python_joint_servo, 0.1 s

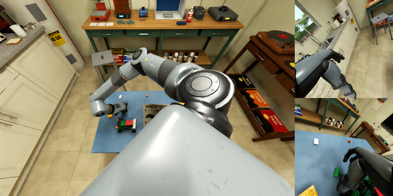R joints 69 33 -99 78 -111 92 -14, 448 -143 47, 0 0 -100, -15 -99 0, 26, tips 17 17 107, 27 76 109, 6 44 74, -13 40 66. L joints -6 54 39 128 65 -98 11, 433 471 413, 1 0 -100, -100 0 -1, 96, tips 17 13 122, 29 -106 123, 6 -107 125, -18 -107 121. Torso joints 738. Base. Head -46 58. Camera 98 -50 719, 37 -39 -85, -72 -69 0
right.servo_j([1.197, 0.571, -1.729, 1.367, -1.933, 1.603, -0.252])
right.gripper.move(0.026)
right.move_thumb(0.017, 0.017, 0.107)
right.move_index(0.027, 0.076, 0.109)
right.move_middle(0.006, 0.044, 0.074)
right.move_ring(-0.013, 0.040, 0.066)
left.servo_j([-0.099, 0.948, 0.675, 2.239, 1.137, -1.706, 0.200])
left.gripper.move(0.096)
left.move_thumb(0.017, 0.013, 0.122)
left.move_index(0.029, -0.106, 0.123)
left.move_middle(0.006, -0.107, 0.125)
left.move_ring(-0.018, -0.107, 0.121)
torso.move(0.738)
base.move(0.000, 0.000, 0.000)
head.move(-0.810, 1.007)

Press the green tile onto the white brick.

right.servo_j([1.183, 0.552, -1.741, 1.345, -1.957, 1.579, -0.253])
right.gripper.move(0.027)
right.move_thumb(0.017, 0.017, 0.108)
